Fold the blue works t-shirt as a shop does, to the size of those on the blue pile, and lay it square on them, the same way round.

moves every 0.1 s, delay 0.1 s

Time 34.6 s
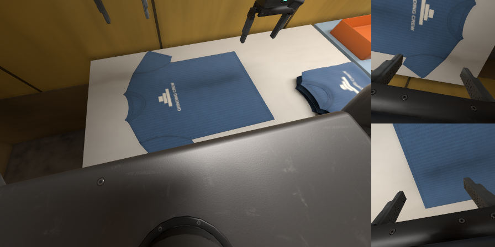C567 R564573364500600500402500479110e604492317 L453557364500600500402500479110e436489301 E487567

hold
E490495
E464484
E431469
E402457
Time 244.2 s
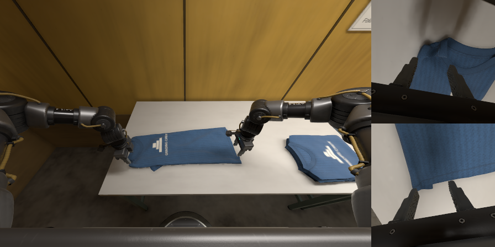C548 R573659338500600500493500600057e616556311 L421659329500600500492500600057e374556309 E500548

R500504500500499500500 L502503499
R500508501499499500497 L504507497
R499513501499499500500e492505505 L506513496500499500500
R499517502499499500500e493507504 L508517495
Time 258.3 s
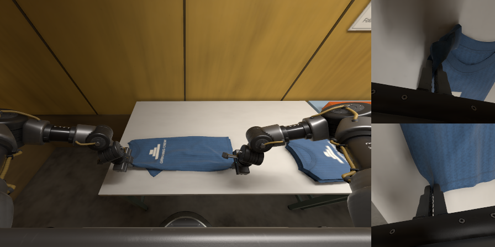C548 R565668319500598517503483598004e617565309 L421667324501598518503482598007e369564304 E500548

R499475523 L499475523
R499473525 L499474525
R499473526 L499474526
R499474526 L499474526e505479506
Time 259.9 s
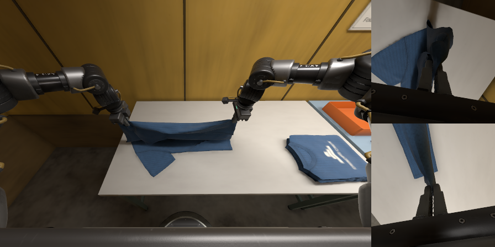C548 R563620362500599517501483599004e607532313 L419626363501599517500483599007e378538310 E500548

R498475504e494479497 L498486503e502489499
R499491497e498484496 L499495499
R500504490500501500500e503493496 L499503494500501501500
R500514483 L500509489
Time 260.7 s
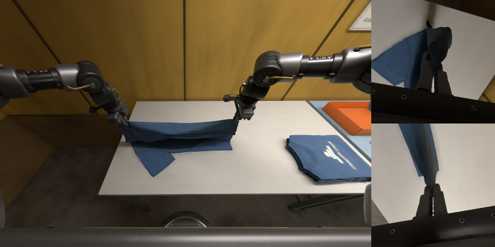C548 R562617356500598517502483598004e609527311 L418625359501598517502483598007e375537308 E500548

R500526474501501500500 L500523477501501500500
R500526475 L500523477
R501526475501500500500 L500523476501500500500
R501526475502500500500 L501523477502500500500
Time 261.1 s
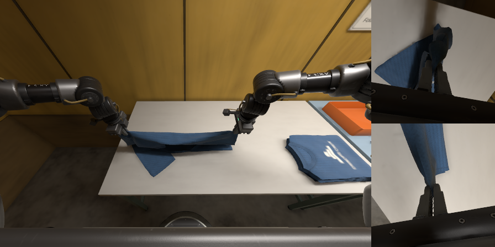C548 R562628345500598518503482598004e613534311 L418634349500598518503482598007e371542306 E500548

R501526474502501500500 L501523477e492512494
R500526474502501500500 L500523477502501500500e494513496
R500526474502501500500 L500522477502501500500e493515495
R500526474502500500500 L500523477502501500500e494516494
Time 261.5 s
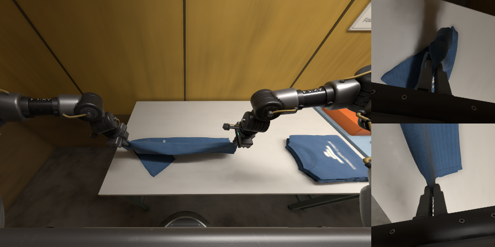C548 R562640333501598521504479598004e614544311 L418645339500598521504479598007e367550303 E500548

R500526473502501500500 L500523477502500500500
R501526473 L500522477502500500500
R501528472 L500523475501501500500
R500528473501500501500 L500523476
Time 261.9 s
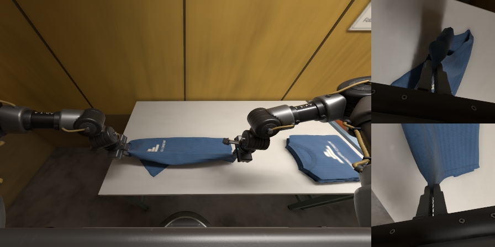C548 R562651322501597524505476597004e614554312 L418654329500597524504476597007e365557301 E500548

R500528472500501501500 L500523477500501500500
R501528472 L501522477499501500500
R501526473498501500500 L501520478498501500500
R500523476497501500500 L501518481497501500500
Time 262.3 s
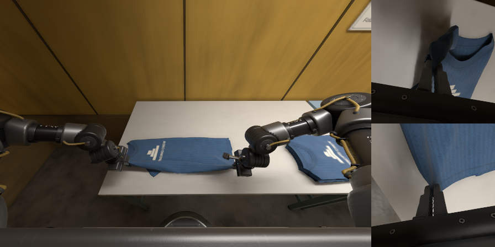C548 R562661312500597524506476597004e614563311 L418663321501597524506476597007e365563300 E500548

R500520480496501500500 L500516484497501500500
R499515486497501500500 L500513489496501500500
R500511490497501501500 L500509493e503501503
R500506495 L500504496498500500500e503499503
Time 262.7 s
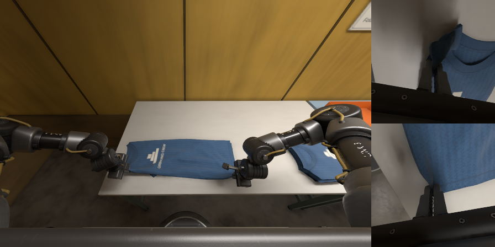C548 R562670304501598519507481598004e614572309 L418670314501598519507481598007e365568299 E500548

R500502498499500500500 L500501498
hold
hold
hold
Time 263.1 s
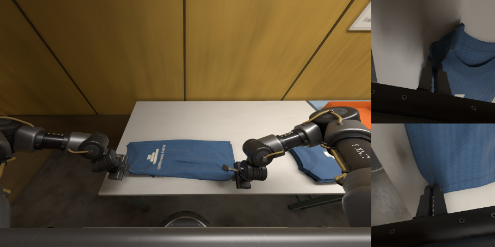C548 R562671303500598518507482598004e613573309 L418671313501598518507482598007e365568299 E500548

hold
hold
R501502499497500500500 L500501498497500500500
R500504497494500500516 L500502497494500500513
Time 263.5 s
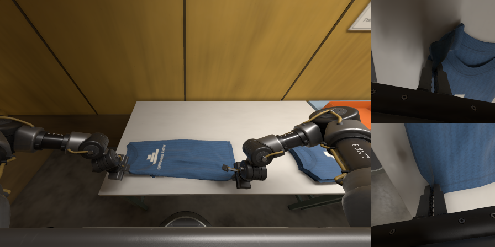C548 R562672303500599517507483598004e614572309 L418671313501599517507483598007e365568299 E500548

R500503497493500500500 L500502497494500501500
R500501497494500500529 L500501497495501501527
R500500496495500501500 L500501494495500500500
R500500493495500501515 L500501491494500500514
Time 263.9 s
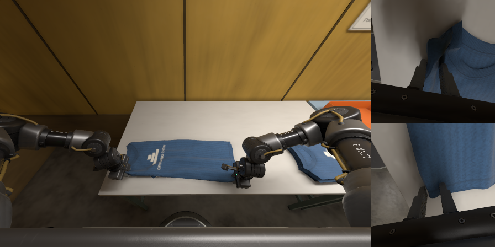C548 R562673301500600508507492599033e614572309 L418672312500600509507491599034e367567301 E500548

R500501492494500500500 L499500489494500500500
R500500492494500500511 L499499489494500500511
R500498493496500500500 L500498490496500500500
R500496494 L500496491498500500503
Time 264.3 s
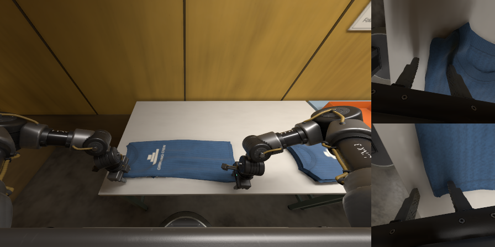C548 R562673298500600501507499600057e614571309 L418672307500600501507499600057e367567302 E500548

R500490495 L500489494
R500482497500500500504 L500482497
R500473502e498475506 L500474502
R500469506 L500470505500500500504
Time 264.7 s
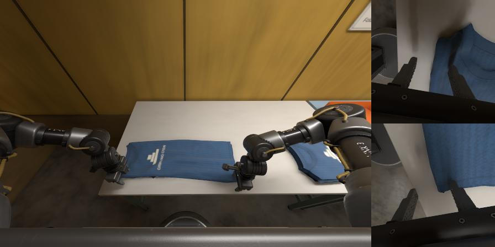C548 R562667297500600500507500600061e614566311 L418666305500600500507500600060e366563301 E500548

R500469509 L500469509
R500472510 L500471511
R500478510 L501477510e502480503
R501485508500500500503 L501485507
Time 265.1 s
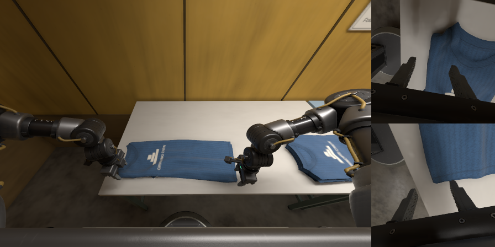C548 R562656300500600500507500600061e615557311 L418655309500600500507500600064e365556301 E500548

R500492505 L500493504
L500498502
hold
hold
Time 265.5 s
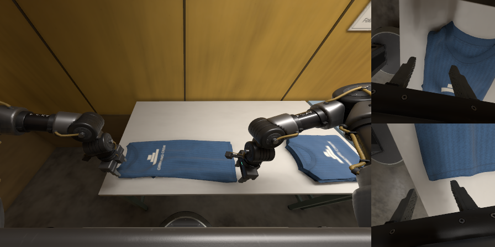C548 R562652302499600500507500600064e615554311 L418651311500600500507500600064e366552302 E500548

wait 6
R500500500
hold
hold
R496499501500502500500 L503499502500502500500
R492498501500504500500 L506498505500504500500
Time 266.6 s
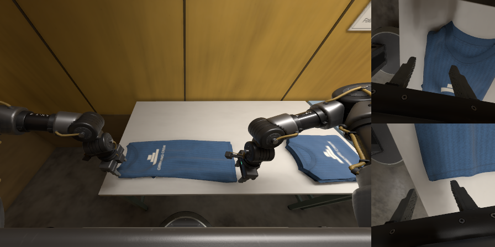C548 R561652302499600500508500600064e614554312 L419651311500600500508500600064e366552302 E500548

R488497502500507500500 L510496510500506500500
R485496502499509500500 L514496513500507500500
R481495503500512500500 L519495516500510500500
R478495504500513500503 L522495518500512500503
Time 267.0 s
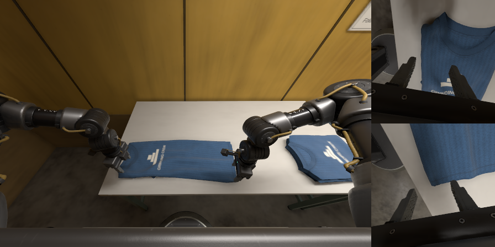C548 R555651303500600500521500598064e608553315 L424650316500600500519500598064e372551307 E500548

R475495504500515500500 L524495519500513500500
R474495504500516500500 L525496520500513500500
R473496504500516500500 L526496520500514500500
R473498504500516500500e468496512 L526497520500514500500
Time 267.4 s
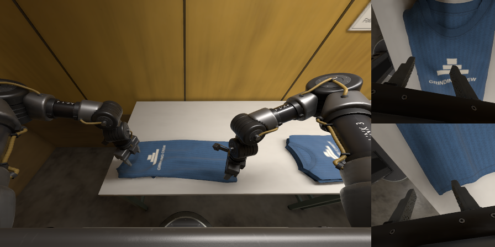C548 R545649305500600500542500591067e597552321 L435648324500600500537500593067e382550315 E500548

R473499504500516500500 L527498519500514500500e527495516
R473500505500517500503 L527499519501514500503e528495515
R472501505500517500500 L527500519501515500500
R472502505500517500504 L528501519500517500504
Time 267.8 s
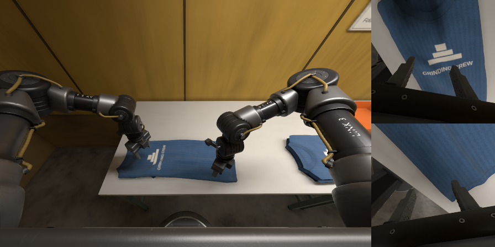C548 R533649307500600500563500578070e584551325 L446648332500600500556500583068e394549321 E500548

R472503505500517500500 L527502519500518500500
R472504505500517500500 L528503519500518499500
R472506505500517500500 L528505519500517499500
R473506506500516500503 L529506518501517500503
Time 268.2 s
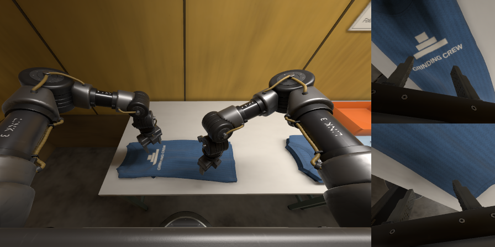C548 R522651310500600500580500560071e573554327 L457649340500600499575500566071e407550325 E500548

R473507506500517501500 L529507518501518500500
R473507505500517501500 L529508518500518500500
R473508504501517500500 L529509517500517500500
R475508505501517500500 L528509516501517500500
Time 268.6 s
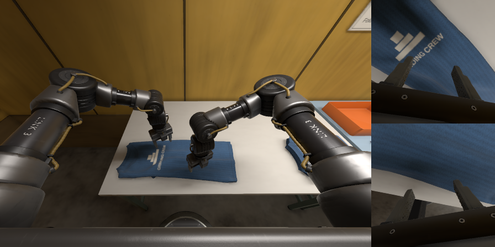C548 R511654312500600500592500539074e562558327 L469652347500600499589501545074e421552328 E500548

R475510504500517500500 L527510515501518500500e535504503
R477510504500516500503 L527510514500517500503e535505501
R476512503500515500500e477510497 L527512513500517500500e535506500
R477514503500513500500 L527513511501516499500
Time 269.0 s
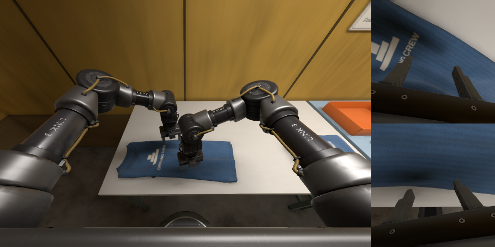C548 R501657314500600499599500517077e553562326 L481656353500600499598501521077e436553329 E500548

R477516503501512500500 L528516511501514499500
R478521501501512500500 L527521509500513500500
R484521501500510501500 L523522508501513500500
R492521501500508501500 L516523505501511500500e522524494
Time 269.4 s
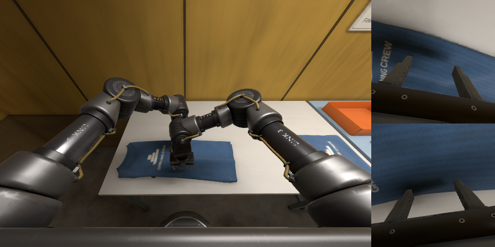C548 R492666315500600499600500500077e545569324 L492665357500600500600500501077e450561326 E500548

R497519501501505500500 L508522503501507500500e511523494
R498517500 L503520500e507522496
R499513499 L499515500e502518497
R500509500 L499511499
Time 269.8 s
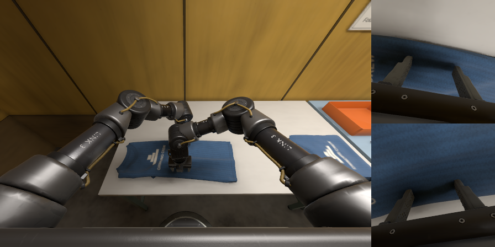C548 R491673315500600500600500496077e544574323 L494673357500600500600500495077e454570324 E500548

R501505500 L500506500
hold
hold
hold
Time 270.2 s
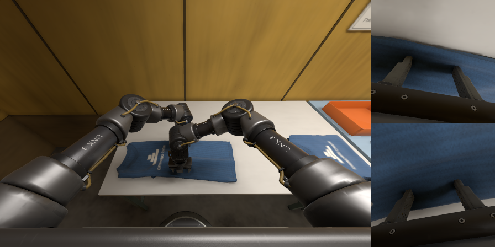C548 R491674315500600500600500496077e543575322 L494674357500600500600500495077e454571324 E500548

hold
R500501500500500500491 L500501500500500500492
R500503500500500500490 L500502500500500500490
R500504500 L500503500
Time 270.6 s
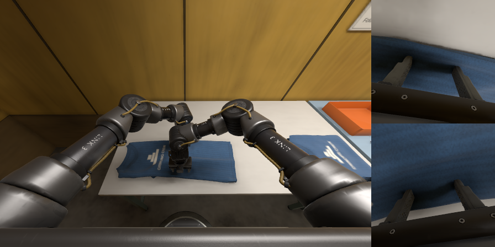C548 R491675315500600500600500496077e543576322 L494675357500600500600500495072e454571324 E500548

R500503500 L500503500500500500492
R500503500 L500503500
hold
R500503500499500500497
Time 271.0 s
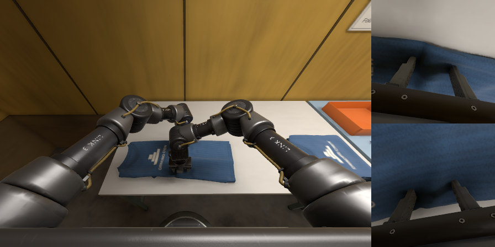C548 R491675315500600500600500496068e543576323 L494675358500600501600500495064e454572324 E500548

R500503500499500500490 L500502500499500500495
hold
hold
hold
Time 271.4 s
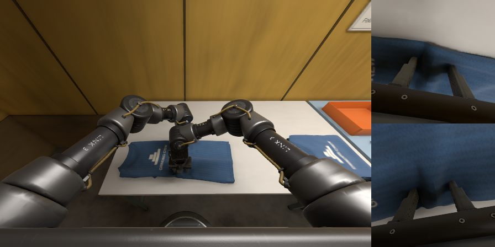C548 R491675315500600500600500496058e543576323 L494675358500600500600500495059e455572324 E500548

R500503500500500500496 L500503500500500500494
hold
hold
hold
R501503500500500500493 L499502500500500500495
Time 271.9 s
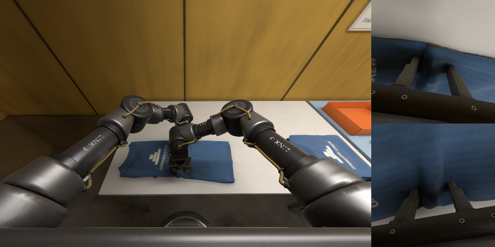C548 R491675315500600500600500496055e543576323 L494675358500600500600500495054e455572324 E500548

hold
hold
hold
R500503500500500500494 L500503500500500500494
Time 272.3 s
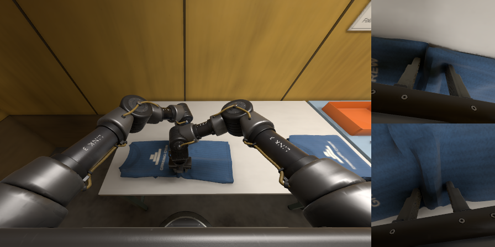C548 R491675315500600500600500496048e543576323 L494675358500600500600500495049e454572324 E500548

hold
hold
hold
R500503500500501500494 L500503500499500500494
hold
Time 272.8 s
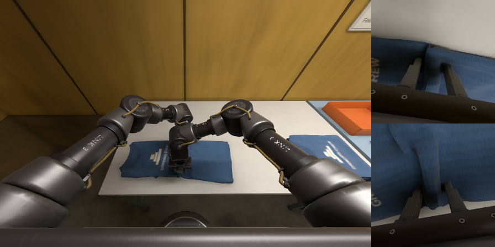C548 R491675315500600500600500496038e543576323 L494675358500600500600500495038e455572324 E500548

R500503500499500500500
hold
R501503501500500500494 L499503500500500500494
hold
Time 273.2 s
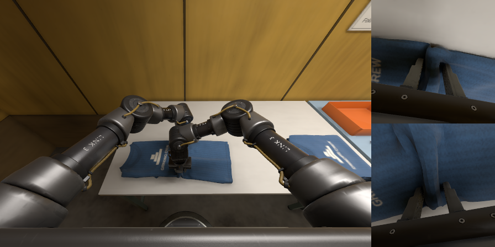C548 R491675315500600500600500495033e543576323 L494675358500600500600500495033e455572324 E500548

hold
hold
R500503500500500500494 L499503500500500500494
hold
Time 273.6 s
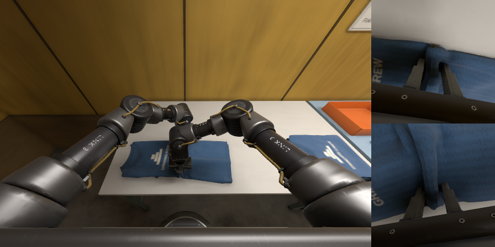C548 R491675315500600500600500495028e543576323 L494675358500600500600500495027e454572324 E500548

hold
hold
R500503500499500500493 L500503500499500500494
hold
L500503500500500500500
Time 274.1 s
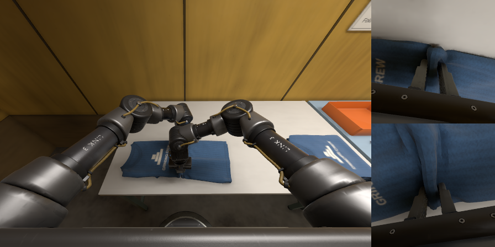C548 R491675315500600500600500495022e543576323 L494675358500600500600500495022e455572324 E500548

hold
R500503501500500500494 L499503500500500500494
hold
hold
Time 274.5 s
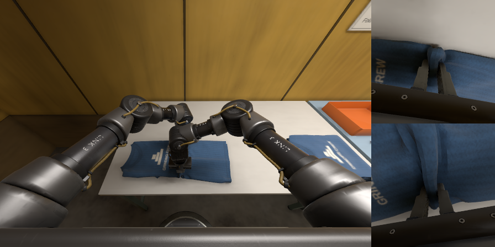C548 R491675315500600500600500495017e543576323 L494675358500600500600500495017e454572324 E500548

hold
R500503500500500501491 L499503500500500500492
R500503500500500501491 L499503500500500500492
R500503500500500500495 L500503500499500500495
R500503500500500500495 L500503500499500500495
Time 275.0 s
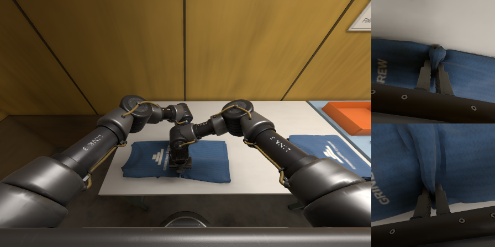C548 R491675315500600500600500495010e544576323 L494675358500600500600500495010e454572324 E500548

R500503500500500500495 L500503499500500500495
hold
hold
hold
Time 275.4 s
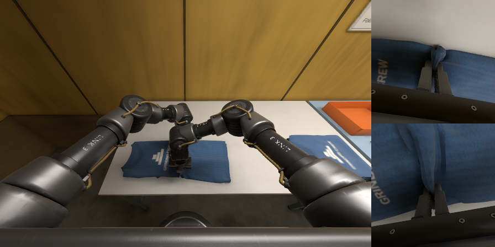C548 R491675315500600500600500495007e544576323 L494675358500600501600500495007e454572324 E500548

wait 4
R500499500 L499499499
R500495500 L499495499
R499489501 L498489500
R498485500 L498484500
R497480499 L497480500
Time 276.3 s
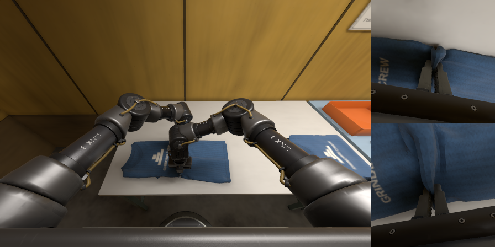C548 R491672315500600500600500495007e544573323 L493672357500600500600500495007e452568325 E500548

R496477499 L496477500
R496473500 L496473500
R495471500 L495471500
R494467500 L493468500
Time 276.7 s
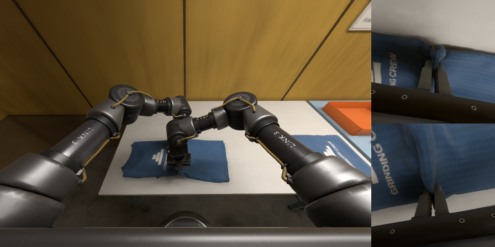C548 R489662315500600500600500495007e543566324 L492662357500600500600500495007e447561327 E500548

R492466500e493467502 L492466499
R491466500500500501500e491461502 L491465500500500501500
R490465500500500502500e496465501 L490465500500499502500
R490466500499499503500e501473500 L489466500499499503500
